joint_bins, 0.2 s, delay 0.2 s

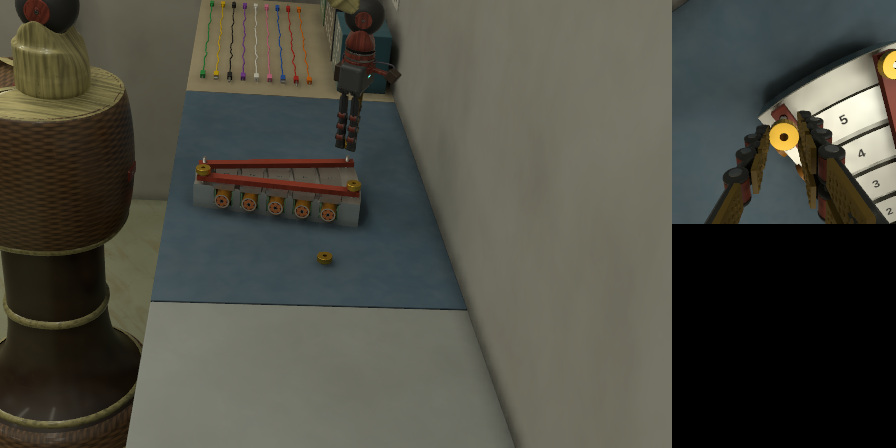R joints 2 28 27 74 1 51 -163, 691 -24 130, -1 1 -100, -33 -94 -1, 27. Torso joints 280. Base. Camera 657 -1738 935, 1 86 -51, 99 4 10

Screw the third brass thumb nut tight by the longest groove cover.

128 129 129 128 128 126 128 37 128 128 128 128
